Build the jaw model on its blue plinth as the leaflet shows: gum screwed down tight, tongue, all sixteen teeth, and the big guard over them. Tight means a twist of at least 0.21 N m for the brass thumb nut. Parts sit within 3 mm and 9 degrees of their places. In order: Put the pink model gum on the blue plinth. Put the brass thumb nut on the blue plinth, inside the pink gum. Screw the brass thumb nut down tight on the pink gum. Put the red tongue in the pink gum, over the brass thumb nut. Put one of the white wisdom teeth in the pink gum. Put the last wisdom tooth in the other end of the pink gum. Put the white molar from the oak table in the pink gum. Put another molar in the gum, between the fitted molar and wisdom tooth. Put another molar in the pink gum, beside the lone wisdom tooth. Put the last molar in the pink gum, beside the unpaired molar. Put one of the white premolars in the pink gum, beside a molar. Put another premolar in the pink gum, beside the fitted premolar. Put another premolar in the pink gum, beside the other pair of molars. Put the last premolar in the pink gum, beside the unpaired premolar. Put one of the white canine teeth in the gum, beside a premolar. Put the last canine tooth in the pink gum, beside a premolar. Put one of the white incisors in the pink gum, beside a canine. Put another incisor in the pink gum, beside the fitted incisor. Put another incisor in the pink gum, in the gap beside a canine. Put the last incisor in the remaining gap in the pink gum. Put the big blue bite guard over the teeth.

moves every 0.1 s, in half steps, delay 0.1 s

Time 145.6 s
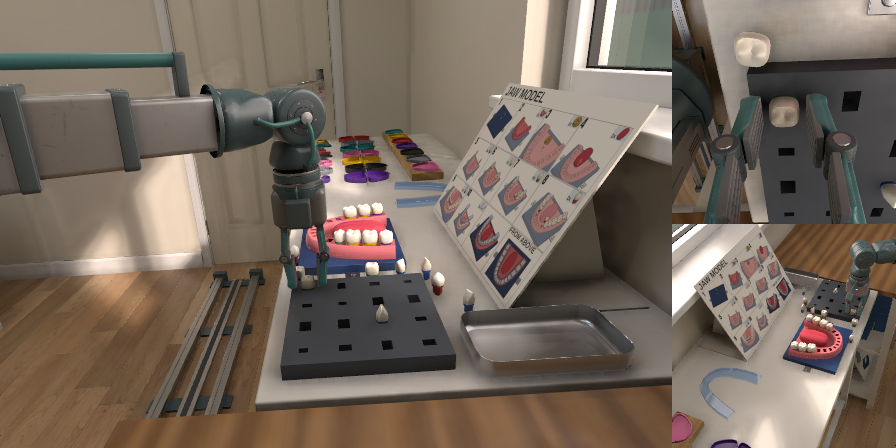C521 R485573394500600500600500502031e463515381

R500500500500500500469
hold
hold
hold
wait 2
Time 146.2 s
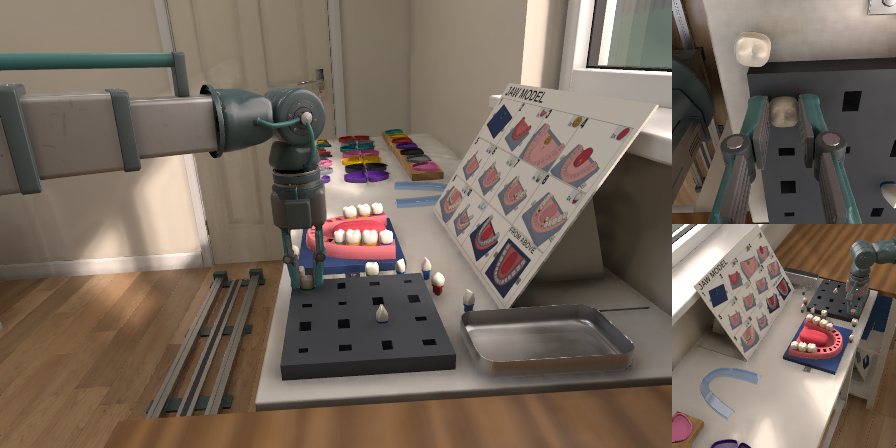C521 R485573394500600500600500502020e463515381

hold
hold
hold
hold
R501474502
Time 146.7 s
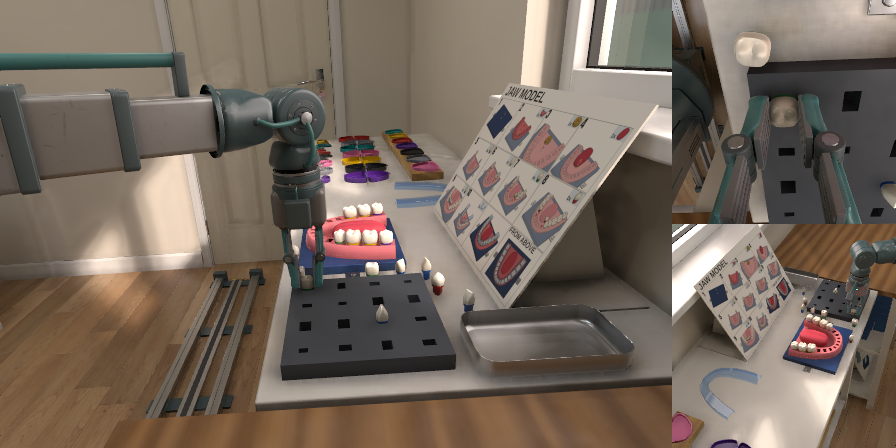C521 R485573394500600500600500502019e463515381

R502450508500494500500
R507432527500474500500
R513434553500450500500
R519448580500428500500
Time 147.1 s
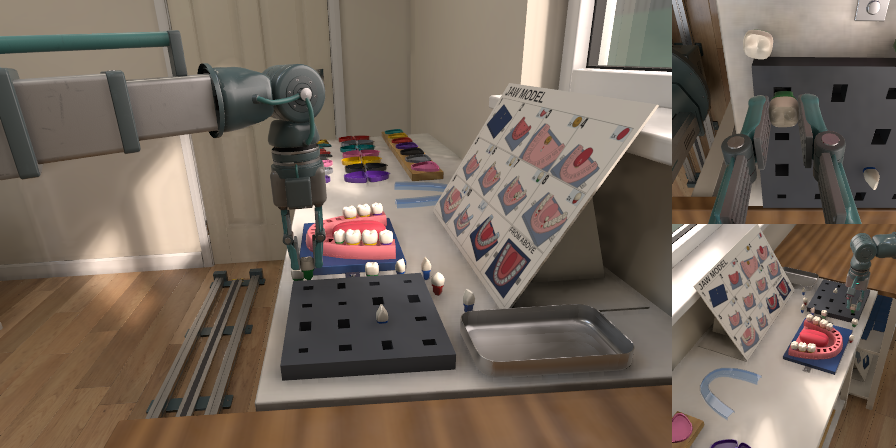C521 R486565396500600500599500510019e464509382

R522464596500414500500
R524482602500406500500
R523494604500404500500
R523506598500408500500
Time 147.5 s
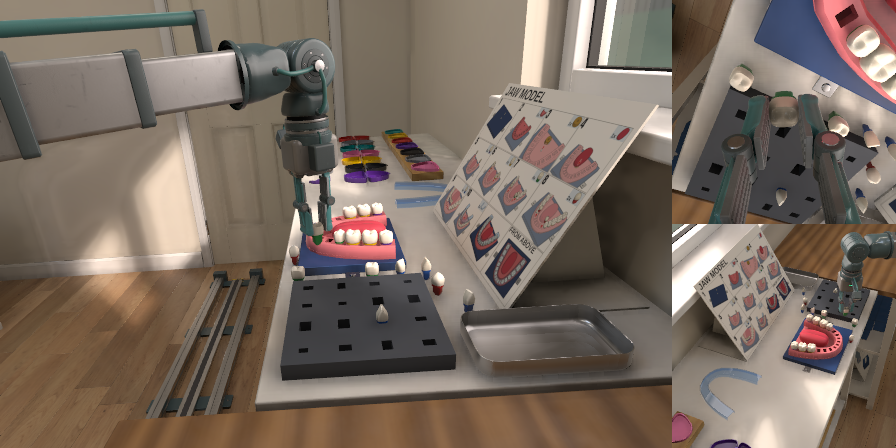C521 R489559412501600500582500558019e468503396

R520514588500418500500
R514524563500442500500
R508530537500466500500
R503524516
